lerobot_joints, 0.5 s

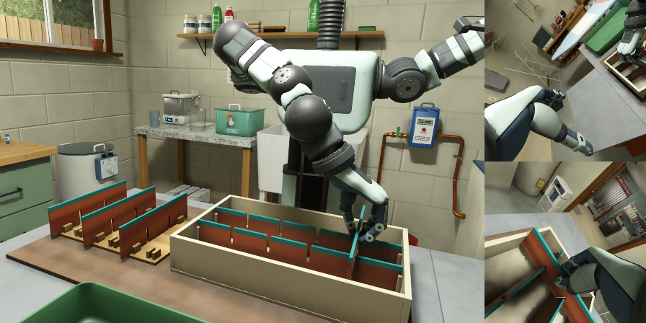R joints 106 5 48 62 16 -40 -89, 577 33 95, 0 -2 -100, 8 100 -2, 1, tips 13 32 104, 17 47 105, 3 45 105, -11 42 102. L joints 156 56 55 116 73 -9 -34, 468 283 312, 0 0 -100, -100 0 0, 81, tips 13 10 103, 18 -89 104, 3 -89 105, -11 -90 102. Torso joints 742. Base. Camera 1095 -84 334, -96 -14 -25, -15 99 3
{"right_j1.pos": 105.8, "right_j2.pos": 4.7, "right_j3.pos": 48.2, "right_j4.pos": 61.6, "right_j5.pos": 16.1, "right_j6.pos": -40.4, "right_j7.pos": -88.8, "right_grip.pos": 1, "right_thumb_x.pos": 12.8, "right_thumb_y.pos": 32.3, "right_thumb_z.pos": 104.3, "right_index_x.pos": 17.5, "right_index_y.pos": 46.8, "right_index_z.pos": 105.2, "right_middle_x.pos": 3.2, "right_middle_y.pos": 45.3, "right_middle_z.pos": 105.0, "right_ring_x.pos": -10.7, "right_ring_y.pos": 41.9, "right_ring_z.pos": 102.1, "left_j1.pos": 155.5, "left_j2.pos": 55.8, "left_j3.pos": 54.9, "left_j4.pos": 115.6, "left_j5.pos": 73.3, "left_j6.pos": -9.4, "left_j7.pos": -33.8, "left_grip.pos": 100, "left_thumb_x.pos": 12.6, "left_thumb_y.pos": 10.3, "left_thumb_z.pos": 103.3, "left_index_x.pos": 17.7, "left_index_y.pos": -89.0, "left_index_z.pos": 104.3, "left_middle_x.pos": 3.4, "left_middle_y.pos": -89.5, "left_middle_z.pos": 105.3, "left_ring_x.pos": -10.5, "left_ring_y.pos": -90.1, "left_ring_z.pos": 102.1, "t1.pos": 742.3, "forward.pos": 0.0, "left.pos": 0.0, "turn_left.pos": 0.0}

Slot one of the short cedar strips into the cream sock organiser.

{"right_j1.pos": 102.1, "right_j2.pos": 3.9, "right_j3.pos": 46.8, "right_j4.pos": 59.8, "right_j5.pos": 14.2, "right_j6.pos": -38.8, "right_j7.pos": -89.7, "right_grip.pos": 0, "right_thumb_x.pos": 12.7, "right_thumb_y.pos": 37.1, "right_thumb_z.pos": 102.6, "right_index_x.pos": 17.4, "right_index_y.pos": 43.5, "right_index_z.pos": 103.7, "right_middle_x.pos": 3.2, "right_middle_y.pos": 45.0, "right_middle_z.pos": 104.8, "right_ring_x.pos": -10.4, "right_ring_y.pos": 40.6, "right_ring_z.pos": 101.5, "left_j1.pos": 155.5, "left_j2.pos": 55.7, "left_j3.pos": 54.9, "left_j4.pos": 115.6, "left_j5.pos": 73.3, "left_j6.pos": -9.4, "left_j7.pos": -33.8, "left_grip.pos": 100, "left_thumb_x.pos": 12.6, "left_thumb_y.pos": 10.3, "left_thumb_z.pos": 103.3, "left_index_x.pos": 17.7, "left_index_y.pos": -89.0, "left_index_z.pos": 104.3, "left_middle_x.pos": 3.4, "left_middle_y.pos": -89.5, "left_middle_z.pos": 105.3, "left_ring_x.pos": -10.5, "left_ring_y.pos": -90.1, "left_ring_z.pos": 102.1, "t1.pos": 742.3, "forward.pos": 0.0, "left.pos": 0.0, "turn_left.pos": 0.0}
